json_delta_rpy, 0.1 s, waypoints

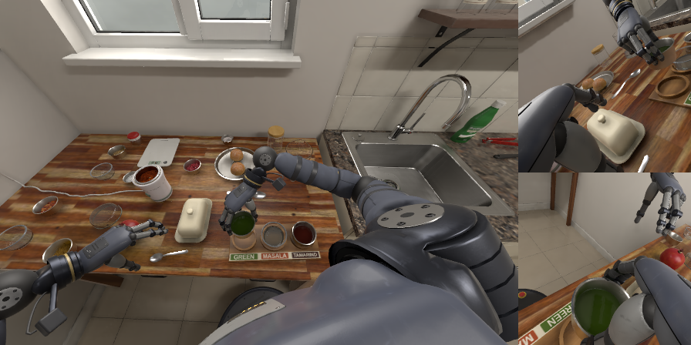R 342 -96 142, -33 11 -94, 1 99 11, 72, tips 15 2 126, 24 89 125, 7 89 125, -10 43 56, -22 42 51. L 389 159 172, 4 -36 -93, -47 82 -34, 95, tips 15 8 124, 24 -102 125, 6 -102 125, -10 -40 66, -21 -39 60. Base. Head -28 50. Camera 118 -36 669, 56 -31 -77, -48 -88 0

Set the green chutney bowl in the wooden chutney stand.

{"right": {"position": {"x": 0.0, "y": 0.0, "z": -36.0}, "rotation": {"roll": 0.0, "pitch": -0.2, "yaw": -0.2}, "grip": 0.60, "thumb": {"thumb_x": 1.0, "thumb_y": 15.3, "thumb_z": 0.5}, "index": {"index_x": -1.4, "index_y": -9.7, "index_z": 0.2}, "middle": {"middle_x": 0.0, "middle_y": -7.9, "middle_z": -1.2}, "ring": {"ring_x": -0.1, "ring_y": 0.3, "ring_z": -0.2}, "little": {"little_x": 0.7, "little_y": -0.9, "little_z": 0.8}}, "left": {"position": {"x": -0.3, "y": -0.2, "z": 0.1}, "rotation": {"roll": -0.2, "pitch": 0.5, "yaw": 0.2}, "thumb": {"thumb_x": 0.0, "thumb_y": 0.0, "thumb_z": 0.1}, "index": {"index_x": -0.1, "index_y": 0.0, "index_z": 0.0}, "middle": {"middle_x": 0.0, "middle_y": -0.2, "middle_z": 0.0}, "ring": {"ring_x": -0.1, "ring_y": 0.0, "ring_z": -0.1}, "little": {"little_x": -0.4, "little_y": 0.1, "little_z": 0.1}}, "head": {"pan": 0.2, "tilt": 0.0}}
